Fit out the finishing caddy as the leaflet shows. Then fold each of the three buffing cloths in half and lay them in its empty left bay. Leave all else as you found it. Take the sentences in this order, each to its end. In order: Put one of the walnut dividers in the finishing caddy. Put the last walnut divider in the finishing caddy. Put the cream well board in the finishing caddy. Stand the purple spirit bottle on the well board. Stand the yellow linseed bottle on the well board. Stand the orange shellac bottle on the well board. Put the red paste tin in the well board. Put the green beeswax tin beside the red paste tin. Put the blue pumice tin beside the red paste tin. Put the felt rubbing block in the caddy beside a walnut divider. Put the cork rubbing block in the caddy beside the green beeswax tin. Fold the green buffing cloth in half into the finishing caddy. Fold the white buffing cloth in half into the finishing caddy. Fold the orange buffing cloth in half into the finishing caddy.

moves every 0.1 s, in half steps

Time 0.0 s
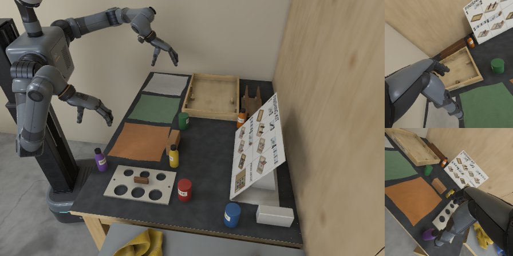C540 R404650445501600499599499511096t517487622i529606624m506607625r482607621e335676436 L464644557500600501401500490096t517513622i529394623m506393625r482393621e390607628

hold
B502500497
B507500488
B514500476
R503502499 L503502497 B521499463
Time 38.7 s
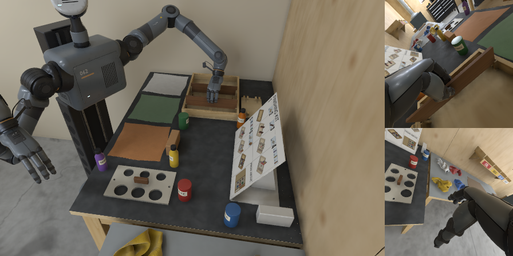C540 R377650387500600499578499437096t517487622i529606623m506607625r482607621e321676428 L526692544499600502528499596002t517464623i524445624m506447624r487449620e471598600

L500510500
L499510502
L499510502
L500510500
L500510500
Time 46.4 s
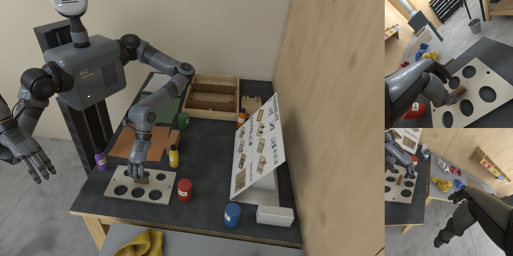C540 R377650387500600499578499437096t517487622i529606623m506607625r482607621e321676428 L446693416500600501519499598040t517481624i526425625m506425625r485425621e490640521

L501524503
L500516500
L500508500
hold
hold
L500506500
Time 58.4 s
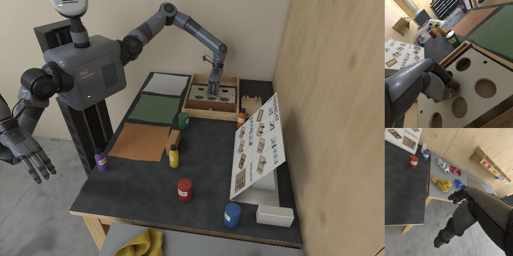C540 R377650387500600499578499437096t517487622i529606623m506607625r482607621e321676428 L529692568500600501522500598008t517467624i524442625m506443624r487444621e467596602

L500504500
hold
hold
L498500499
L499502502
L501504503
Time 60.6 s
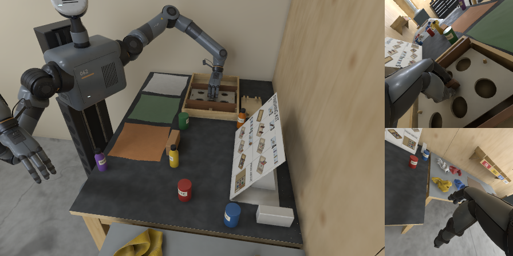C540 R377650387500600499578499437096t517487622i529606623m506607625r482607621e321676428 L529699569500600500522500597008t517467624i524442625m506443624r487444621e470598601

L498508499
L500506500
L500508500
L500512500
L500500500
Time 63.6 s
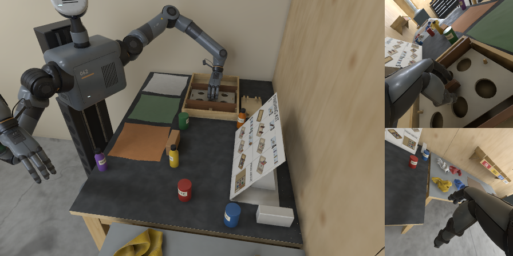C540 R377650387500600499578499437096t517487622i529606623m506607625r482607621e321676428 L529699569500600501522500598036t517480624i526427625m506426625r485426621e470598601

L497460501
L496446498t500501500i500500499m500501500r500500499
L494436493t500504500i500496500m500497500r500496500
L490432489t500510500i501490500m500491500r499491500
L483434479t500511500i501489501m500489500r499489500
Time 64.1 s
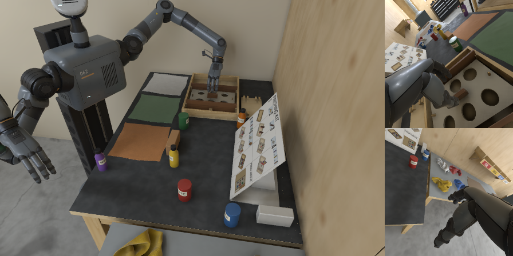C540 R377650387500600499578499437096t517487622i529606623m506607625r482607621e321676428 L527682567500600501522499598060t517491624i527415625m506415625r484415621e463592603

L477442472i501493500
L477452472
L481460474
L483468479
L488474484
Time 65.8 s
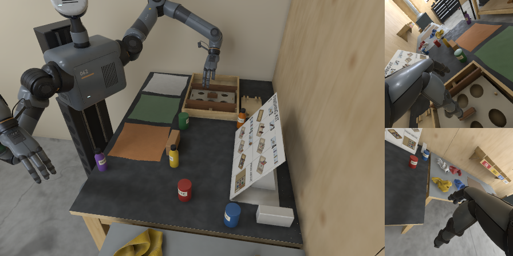C540 R377650387500600499578499437096t517487622i529606623m506607625r482607621e321676428 L521669559500600501522500598096t516511622i529396624m506394625r487459575e454585604

hold
Lr500500494
L499500497t500497501i499507501m500504500
L497500488t500492501i499513501m500510500
L493498475t500489501i499514500m500512500
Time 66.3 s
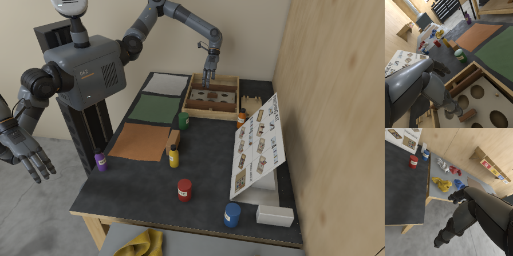C540 R377650387500600499578499437096t517487622i529606623m506607625r482607621e321676428 L521669558500600501522500598093t517509623i528402625m506397624r487459567e454585604

L491498461t500489501i499512500m500512500
L488498449t500488500i500505500m500512500
L486498433500498500500t500497500i500503500m500501500
L483498420t501490500i499507500m500504500r500500499
L478498405500498500500t500497500i500502500m500503500r500501500
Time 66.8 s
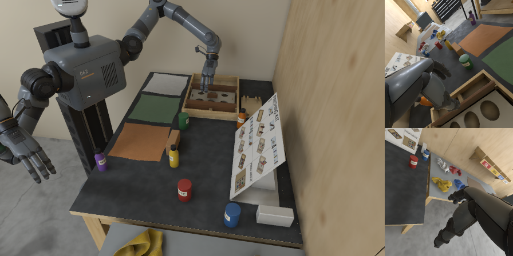C540 R377650387500600499578499437096t517487622i529606623m506607625r482607621e321676428 L517668539500600501521499598064t517493624i527416625m506410625r487459566e456586603

L477498398498496499500t500492500i500503500m500505500
L476498395t500501500i500498500
L474498395t500501500i500498500
L474498395499498502500
L476498395499496502500
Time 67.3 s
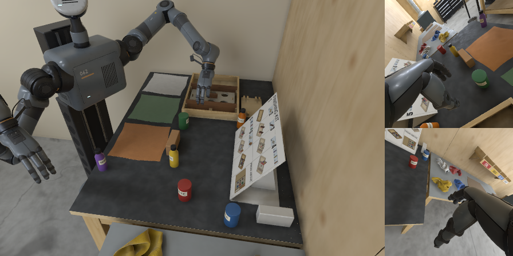C540 R377650387500600499578499437096t517487622i529606623m506607625r482607621e321676428 L511668510499600501519499598062t517492624i527414625m506414625r487460567e466592600

L474498396
L468498400498498499500
L460498402
L457498404498498499500
L453498409
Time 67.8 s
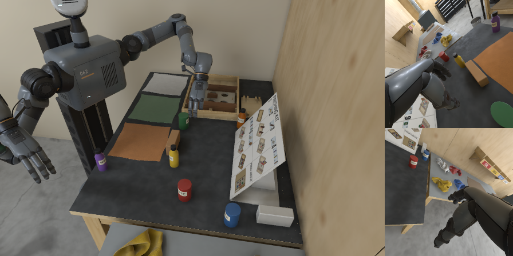C540 R377650387500600499578499437096t517487622i529606623m506607625r482607621e321676428 L501667483499600500517500599062t517492624i527414625m506414625r487460567e481605592

L447498413
L439500416e541534442
L435500419e537534440
L432498422e534536432
L426500426
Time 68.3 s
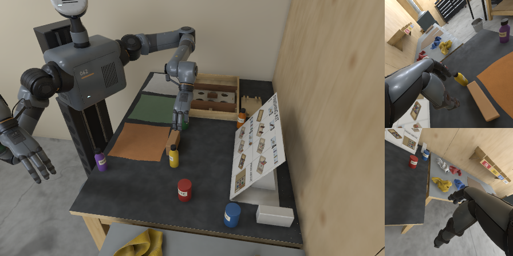C540 R377650387500600499578499437096t517487622i529606623m506607625r482607621e321676428 L484667460499600500517500599062t517492624i527414625m506414625r487460567e492616575

L420500428500502500500
L419500431
L416500432
L414500438498502499500
L412500446
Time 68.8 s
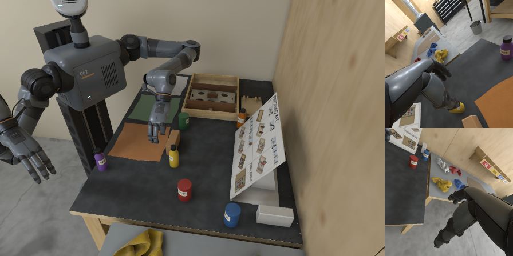C540 R377650387500600499578499437096t517487622i529606623m506607625r482607621e321676427 L462667442500600500518500598062t517492624i527414625m506414625r487460567e498625552

L408500455500502500500
L405502467500502500500e494512425
L403502477e489512430
L402502485498504499500e486514433
L398504494e484514436
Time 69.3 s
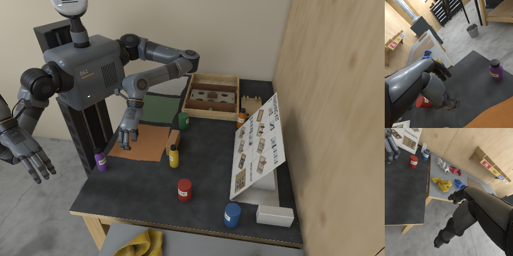C540 R377650387500600499578499437096t517487622i529606623m506607625r482607621e321676428 L436668434500600500521500598062t517492624i527414625m506414625r487460567e496629532

L396502502499504502500
L398502508499504502500
L404504510
L412504511500502500500
L423504510500504500500
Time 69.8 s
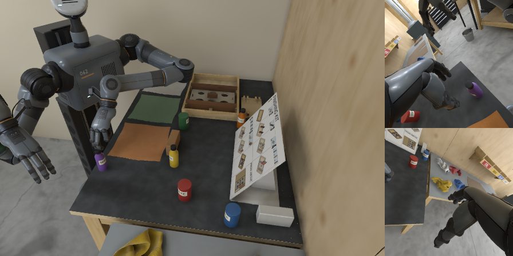C540 R377650387500600499578499437096t517487622i529606623m506607625r482607621e321676428 L410668436500600500523500597062t517492624i527414625m506414625r487460567e489633515

L438508506
L461520505
L479530504
L490534502
L497532501
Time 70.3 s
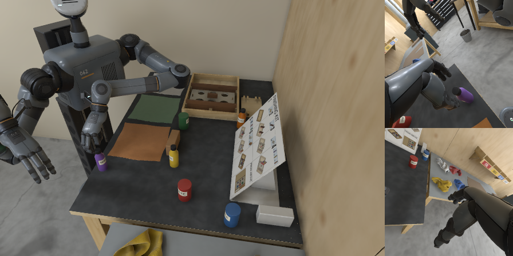C540 R377650387500600499578499437096t517487622i529606623m506607625r482607621e321676428 L401675437499600500524501597062t517492624i527414625m506414625r487460567e485636508

L503524499
L502516501
L500508500
hold
hold
L502508501
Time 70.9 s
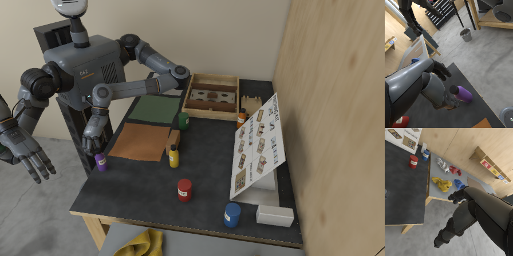C540 R377650387500600499578499437096t517487622i529606623m506607625r482607621e321676428 L402678436499600500524501597062t517492624i527414625m506414625r487460567e485639509

L502516501
L502528501e500506504
L502536501
L502540501
L500540500
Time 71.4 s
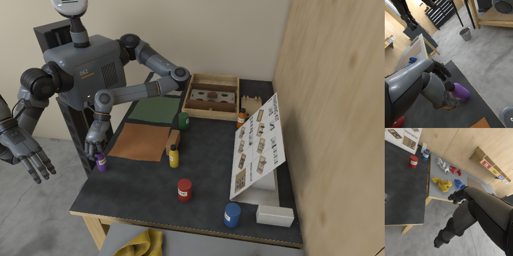C540 R377650387500600499578499437096t517487622i529606623m506607625r482607621e321676428 L402686437499600500524500597062t517492624i527414625m506414625r487460567e484642511

L500534500
L500528500
L500520500
L500514500
hold
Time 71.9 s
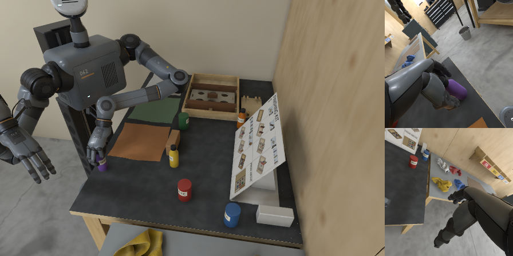C540 R377650387500600499578499437096t517487622i529606623m506607625r482607621e321676428 L402693437499600500524500597062t517492624i527414625m506414625r487460567e484645512

hold
hold
Lt500495500i499506500m500506500
Lt500489500i499511500m500511500
Lt500489500i499512500m500512500
Lt500489500i499512500m500512500
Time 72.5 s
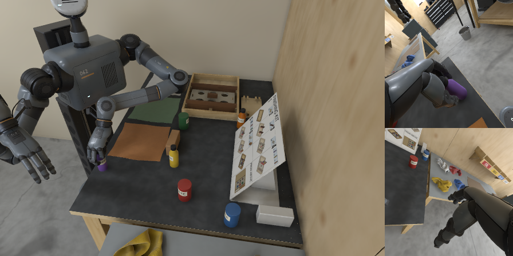C540 R377650387500600499578499437096t517487622i529606623m506607625r482607621e321676428 L402693437499600500524500597044t517484624i526424625m506424625r487460567e484645512

Lt500490500i500505500m500505500
Lt500497500m500505500
Lt500498499i500502499m500501499
Lt501491498i499507499m500505498r500499498
Lt502483496i499510498m500508497r500500497
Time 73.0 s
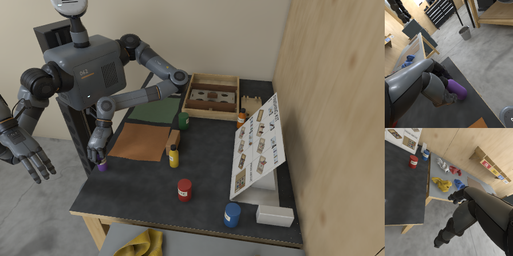C540 R377650387500600499578499437096t517487622i529606623m506607625r482607621e321676428 L402693437499600500524500597034t517479624i526429625m506430624r487460566e484645512

Lt502482496i499510498r500500497
Lt502480495i499512497m500510497r500500497
Lr500500497
Lr500500497
Li499511498r500500497
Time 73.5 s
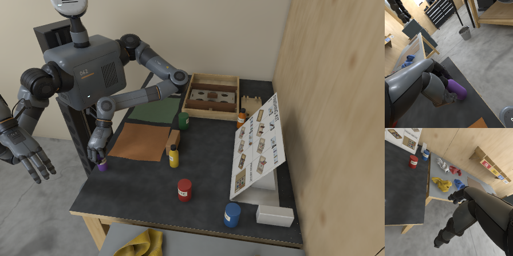C540 R377650387500600499578499437096t517487622i529606623m506607625r482607621e321676428 L402693437499600500524500597032t517478623i526429624m506431624r487460561e484645512

hold
L500496500r500499497
L500486500
L499474502
L499462502r500499499
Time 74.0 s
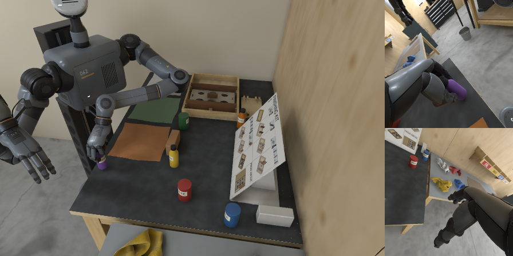C540 R377650387500600499578499437096t517487622i529606623m506607625r482607621e321676428 L402689437499600500524500597032t517478623i526430625m506431624r487459557e484644512

L500448500
L500434500e507462488
L502422501502500501500
L503412499
L513414499
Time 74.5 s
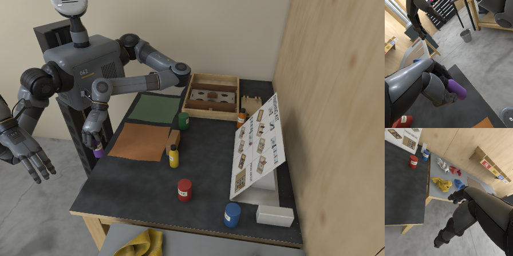C540 R377650387500600499578499437096t517487622i529606623m506607625r482607621e321676428 L402672436499600500524500597032t517478623i526430625m506431624r487458557e486635509

L529426498
L553446495500498500500
L576468492500496500500
L592486490500496500500
L602494488500496500500
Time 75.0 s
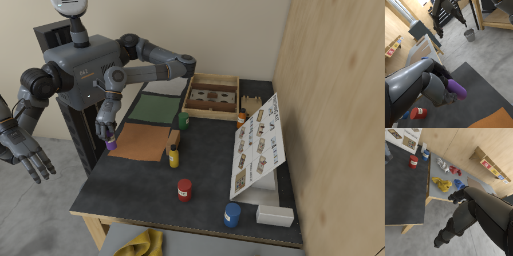C540 R377650387500600499578499437096t517487622i529606623m506607625r482607621e321676428 L418659435499600500522500598032t517478623i526430625m506431624r487458557e492629518

L603498491501494498500e525488561
L603498495501494498500
L600498502500494500500
L597498512500494500500
L595498522501494498500
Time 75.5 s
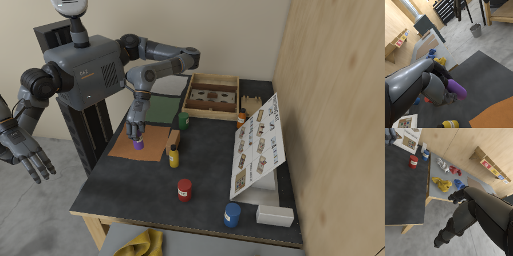C540 R377650387500600499578499437096t517487622i529606623m506607625r482607621e321676428 L449659436499600501516499599032t517478623i526430625m506431624r487458557e497627535

L594500530501492498500
L590498540500492500500
L586498549500494500500
L582498556500494500500
L582500562500492500500e489476589
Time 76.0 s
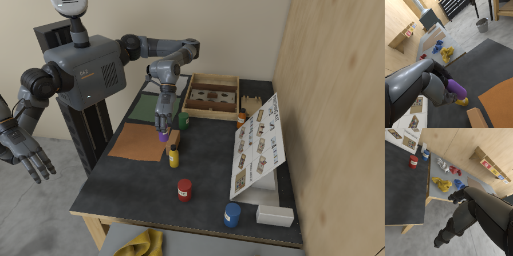C540 R377650387500600499578499437096t517487622i529606623m506607625r482607621e321676428 L472659449499600500510500600032t517478623i526430625m506431624r487458557e497624557

L580500566500492500500e484466587
L577498569503492499500
L574498570503494499500
L571498573500494500500
L563500576500494500500
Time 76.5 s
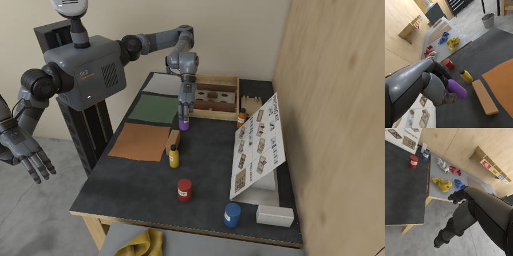C540 R377650387500600499578499437096t517487622i529606623m506607625r482607621e321677427 L492659468499600500503500600032t517478623i526430625m506431624r487458557e490615580

L557500578500494500500
L552500580500494500500
L548500585502492501500
L542500588503494499500
L537500590501494498500i499512497m500508498r500499499
